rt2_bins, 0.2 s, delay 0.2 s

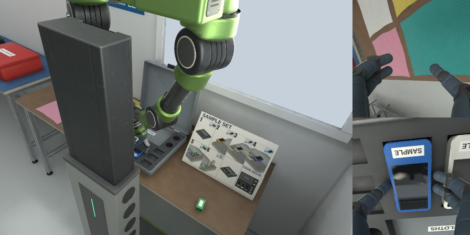R 265 159 52, -1 0 -100, 1 100 0, 68, tips 0 -43 145, 12 43 146, -12 43 146. L 247 549 185, 29 51 -81, -37 -72 -58, 60, tips 0 39 146, 12 -38 147, -12 -38 147. Base. Camera -472 -476 982, 70 40 -59, 55 -83 9

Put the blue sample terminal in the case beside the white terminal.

0 128 128 128 128 128 128 106 128 128 128 128 128 128 128 128 128 128 128 128 128 128 128 134 128 128 128 128 128 128 128 128 128 128 128 128
